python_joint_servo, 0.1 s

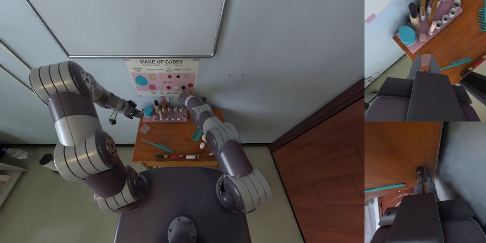R joints -19 82 19 24 134 -75 133, 598 -165 789, 8 -71 -70, 99 0 11, 12. L joints 22 20 27 103 -125 -32 60, 463 248 926, 31 -34 -89, -76 -65 -1, 24. Torso joints 688. Base. Head 0 57. Camera 12 2 1551, 54 0 -84, 0 -100 0
right.servo_j([-0.338, 1.429, 0.328, 0.413, 2.332, -1.305, 2.313])
right.gripper.move(0.012)
left.servo_j([0.383, 0.353, 0.469, 1.801, -2.183, -0.556, 1.054])
left.gripper.move(0.024)
torso.move(0.688)
base.move(0.000, 0.000, 0.000)
head.move(0.001, 0.998)

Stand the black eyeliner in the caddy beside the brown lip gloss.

right.servo_j([-0.339, 1.394, 0.354, 0.432, 2.329, -1.297, 2.317])
right.gripper.move(0.000)
head.move(0.003, 0.997)
